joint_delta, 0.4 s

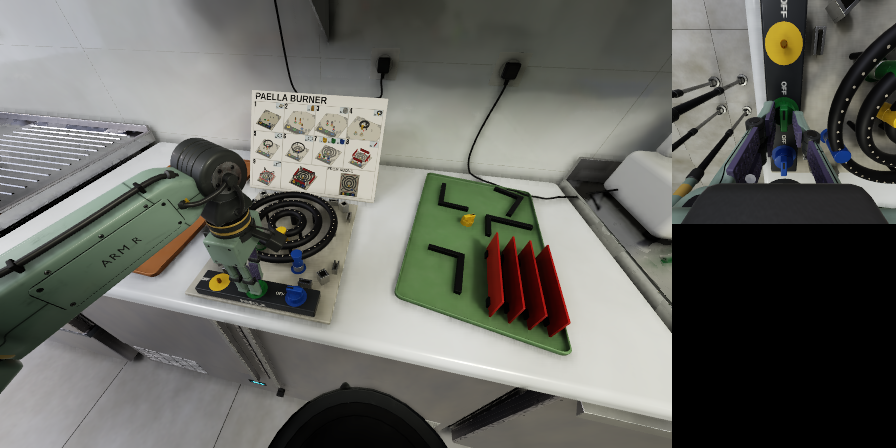R joints -108 101 69 128 -111 -99 -113, 485 234 73, 0 1 -100, 100 -1 0, 22. Torso joints 614. Base. Head 11 43. Camera 237 16 487, 72 14 -68, 20 -98 0

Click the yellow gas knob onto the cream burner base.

R507513474484476484504504 E499500
